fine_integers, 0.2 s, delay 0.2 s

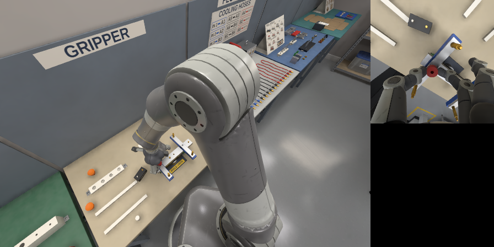R 279 354 983, 2 0 -100, 100 -1 2, 22, tips 0 -24 175, 30 95 176, 0 21 177, -30 95 177. Base. Camera 13 169 1725, 59 10 -80, 17 -99 0
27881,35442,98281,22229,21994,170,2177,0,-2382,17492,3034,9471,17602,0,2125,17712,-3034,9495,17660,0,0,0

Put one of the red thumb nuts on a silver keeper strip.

27880,35444,98160,29728,9513,110,675,0,-1076,17057,3034,9508,17594,0,4,16887,-3034,9482,17669,4,1,1
